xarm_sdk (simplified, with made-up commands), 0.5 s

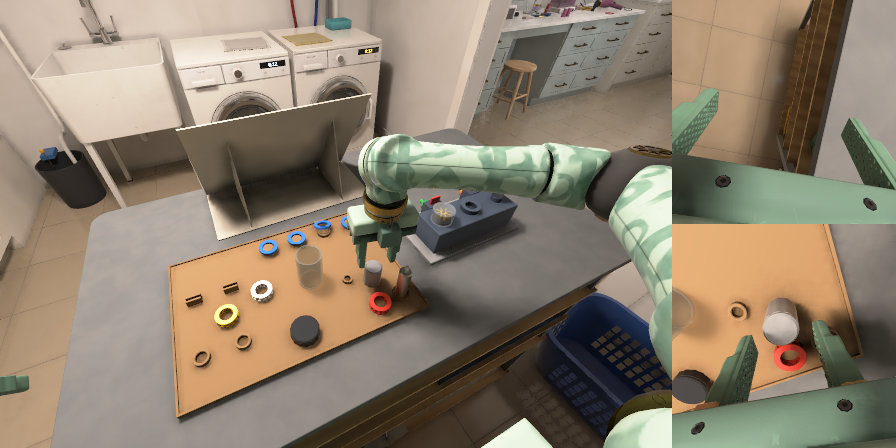R 460 -259 83, -1 0 -100, -20 -98 0, 50. L 476 363 80, 42 0 -91, 0 -100 0, 110. Base. Head -25 44. Camera 161 -35 526, 65 -30 -70, -42 -91 0
right.set_servo_cartesian([459.6, -259.4, 82.9, -179.8, 0.4, -11.5])
right.set_gripper_position(386)
left.set_servo_cartesian([475.6, 362.9, 79.9, -180.0, -25.1, 0.0])
left.set_gripper_position(850)
base.move(0.0, 0.0, 0.0)
head.move(-25.0, 44.0)

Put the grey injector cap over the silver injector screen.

right.set_servo_cartesian([460.4, -258.3, 70.9, -179.7, 0.4, -11.7])
left.set_servo_cartesian([475.5, 363.0, 79.8, -180.0, -25.1, 0.0])
base.move(0.0, 0.1, 0.0)
